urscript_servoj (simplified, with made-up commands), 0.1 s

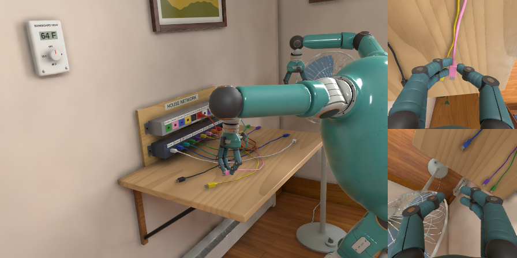R joints 119 87 -89 96 102 -89 -10, 517 -366 234, 10 -7 -99, 72 69 2, 29, tips 0 -23 146, 12 23 147, -12 22 146. L joints 74 93 -65 131 82 -79 54, 373 336 56, 3 11 -99, -100 9 -2, 9, tips 0 16 144, 12 -7 146, -12 -13 145. Torso joints 433. Base. Camera -406 1186 553, 72 -64 -27, -68 -73 -9
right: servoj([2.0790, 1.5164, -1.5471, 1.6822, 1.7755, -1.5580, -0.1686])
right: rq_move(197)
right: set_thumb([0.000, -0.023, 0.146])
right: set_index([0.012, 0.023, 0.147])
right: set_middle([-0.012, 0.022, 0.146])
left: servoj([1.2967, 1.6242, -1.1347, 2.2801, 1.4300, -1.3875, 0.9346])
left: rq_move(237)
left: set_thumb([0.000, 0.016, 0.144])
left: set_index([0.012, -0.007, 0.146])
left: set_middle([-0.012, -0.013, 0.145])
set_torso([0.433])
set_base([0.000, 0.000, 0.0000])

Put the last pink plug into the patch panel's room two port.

right: set_thumb([0.000, -0.024, 0.146])
right: set_index([0.012, 0.024, 0.146])
right: set_middle([-0.012, 0.023, 0.146])
left: servoj([1.3332, 1.5701, -1.1207, 2.2207, 1.4396, -1.4179, 0.7585])
left: rq_move(255)
left: set_thumb([0.000, 0.003, 0.138])
left: set_index([0.012, 0.004, 0.141])
left: set_middle([-0.012, -0.004, 0.142])
